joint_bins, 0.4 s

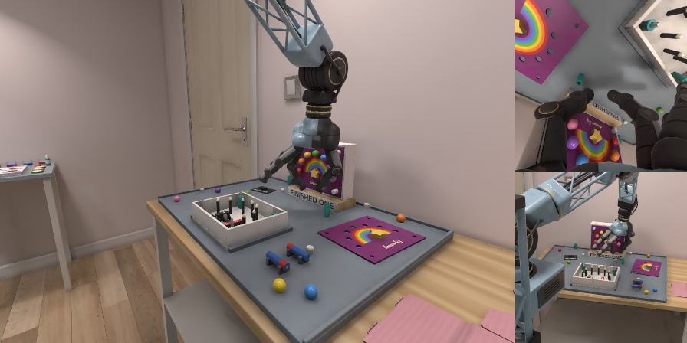R joints 22 66 33 70 -28 50 -130, 901 -29 106, 4 15 -99, -78 63 6, 23, tips 0 -25 176, 30 124 157, 0 21 178, -30 124 157. Torso joints 614. Camera 521 -548 280, 39 90 -22, 92 -40 -1

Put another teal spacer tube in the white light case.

128 144 130 102 130 135 117 39 128 128 128 128 128 128 128 128 128 128 128 128 128
